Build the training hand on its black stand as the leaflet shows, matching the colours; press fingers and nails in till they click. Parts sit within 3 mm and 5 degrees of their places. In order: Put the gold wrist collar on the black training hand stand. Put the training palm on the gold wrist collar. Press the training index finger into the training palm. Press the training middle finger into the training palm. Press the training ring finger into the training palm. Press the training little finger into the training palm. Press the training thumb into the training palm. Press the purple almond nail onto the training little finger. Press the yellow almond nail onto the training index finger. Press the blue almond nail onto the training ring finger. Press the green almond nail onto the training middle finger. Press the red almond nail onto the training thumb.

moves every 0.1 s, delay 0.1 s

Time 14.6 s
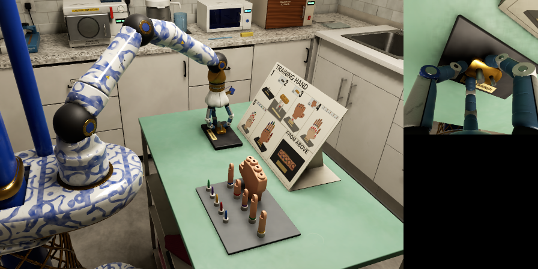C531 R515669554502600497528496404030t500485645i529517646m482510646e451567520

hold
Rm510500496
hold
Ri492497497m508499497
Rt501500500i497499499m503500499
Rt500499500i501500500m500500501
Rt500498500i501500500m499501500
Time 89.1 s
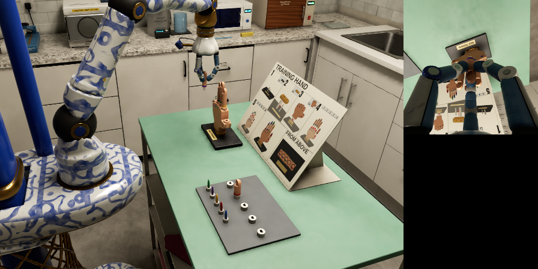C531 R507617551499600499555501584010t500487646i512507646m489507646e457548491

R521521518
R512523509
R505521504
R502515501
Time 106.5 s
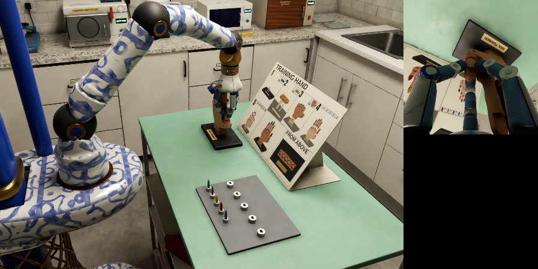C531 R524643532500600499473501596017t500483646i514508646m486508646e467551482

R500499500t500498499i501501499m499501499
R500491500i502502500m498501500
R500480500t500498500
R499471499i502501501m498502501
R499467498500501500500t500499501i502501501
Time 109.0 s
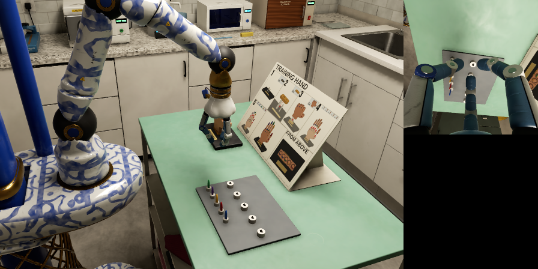C531 R512640477500600500598500481026t500479646i518510646m482511647e444534465

R492520458500533500500
R491525456500530500500
R493529464500522500500
R495530475500513500500
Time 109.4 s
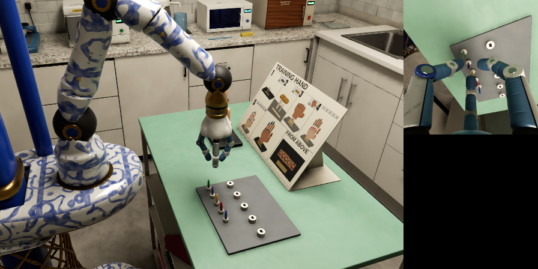C531 R509648462500600501582500443026t500479646i518510646m482511647e445535463

R498526487499505500500
R499520496
R500511500
R500503500500500500500
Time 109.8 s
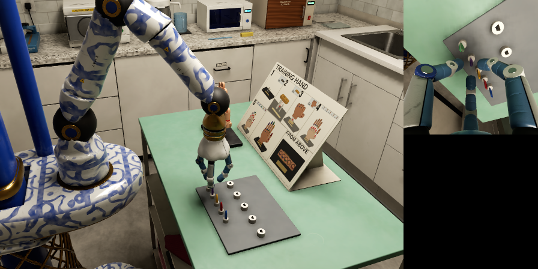C531 R508659455500600500575500434026t500479646i518510646m482511647e451538462

hold
hold
R500493500
R500488500
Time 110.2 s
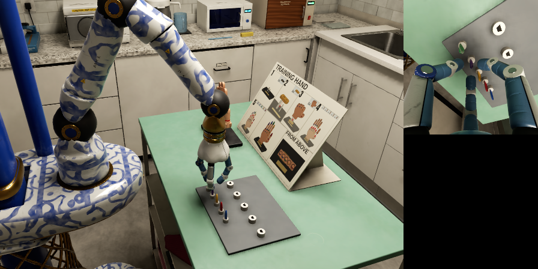C531 R508660455500600500575500433026t500479646i518510646m482511647e452538462

R499487499500500499500
R499492497
R499500496500501499500
R500507497
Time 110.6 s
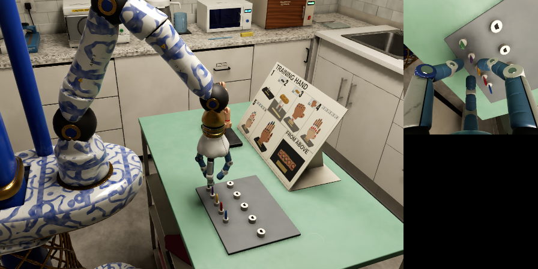C531 R508655454501600500575500433026t500479646i518510646m482511647e449536461

R500511498
R500512499
R500508500
hold
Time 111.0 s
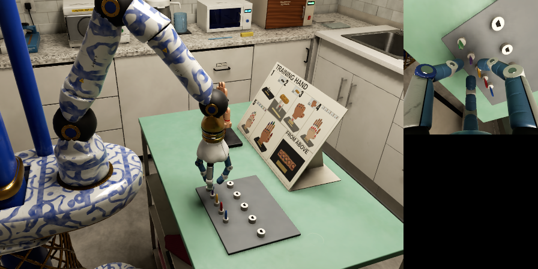C531 R508660453501600500574500433026t500479646i518510646m482511647e452538461

hold
hold
R500505500500499499500t500505500i496498500m504497500
R500509500501499498500
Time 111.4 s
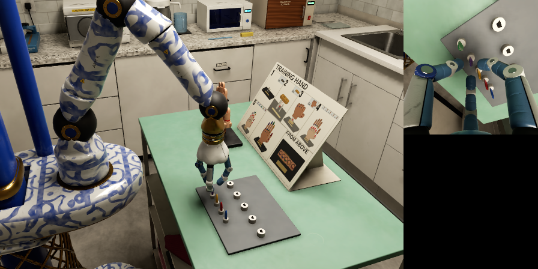C531 R508661453502600500574499433024t500480646i517510646m483510647e452538461

R500507500t500505500i496498500m504497500
Rt500505500i496497500m505497500
Rt500505500i496497500m505498500
Rt500505500i496497500m505497500
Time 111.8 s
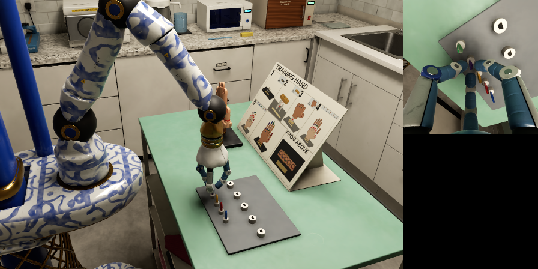C531 R508663453503600501575499434013t500486646i513507647m487507647e453538461

R500500500t500505500i496498500m505497500
Rt500505500i496498500m505497500
Rt500505500i496498500m505497500
Rt500504500i495497500
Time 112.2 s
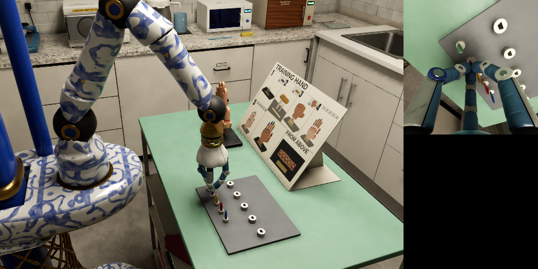C531 R508663454503600501575499434000t500493647i508505647m493504648e453538461

Rt500501499i497498498m503498498
Rt500504497i493496495m507496495
Rt500506496i491495494m510495494
Ri492496495m509496495
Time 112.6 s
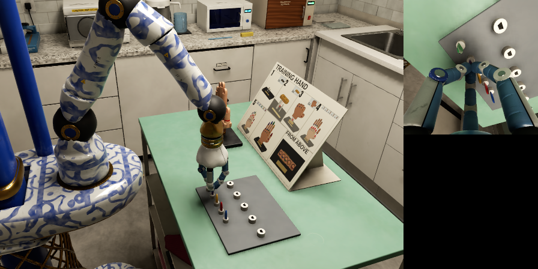C531 R508663454503600501575499434000t500493646i507504647m494503647e453538461

hold
R500499500
R500494500
R500488501
R499481504
R498475509
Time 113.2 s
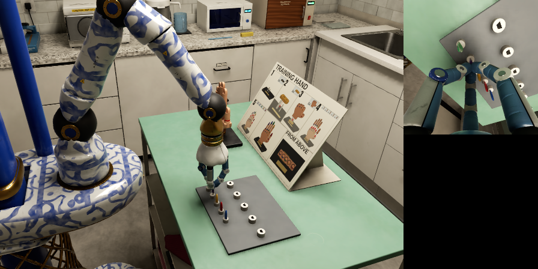C531 R508659454503600501575499434000t500494646i507504646m495503647e449537461

R494469521
R491466535
R488469547
R487472554500501501500
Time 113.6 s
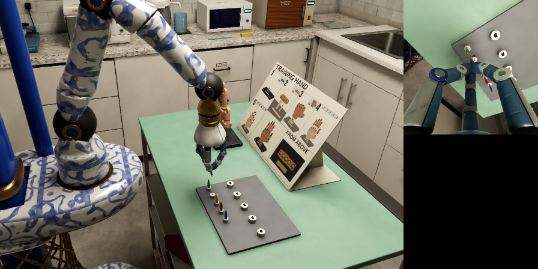C531 R505646465504600501575498434000t500494646i507504646m495503647e438532464

R487475558
R487477558
R487478558500500501500
R488478559500500502500
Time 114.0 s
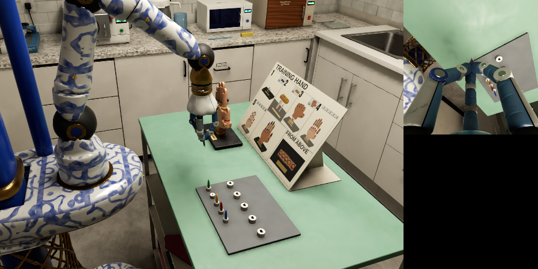C531 R500636489503600501574498433000t500494646i507504646m495503647e431531467

R491478559500501502500
R494478559
R497478559
R500478559501501501500
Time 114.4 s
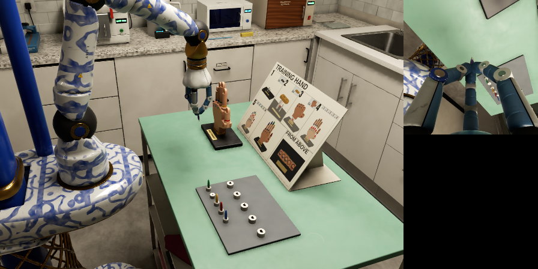C531 R496626514501600500573499432000t500494646i507504646m495503647e434532473

R507478559
R513478558
R521480554
R526482549
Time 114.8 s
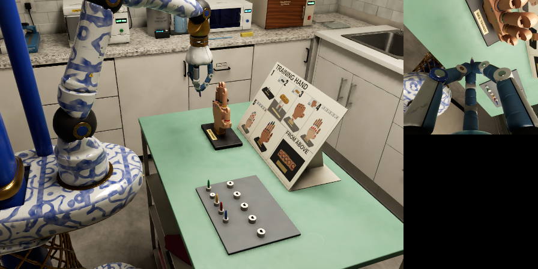C531 R500617539500600500573499432000t500494646i507504646m495503647e444538485

R527487541501500500500
R524493532
R517500522
R511506514
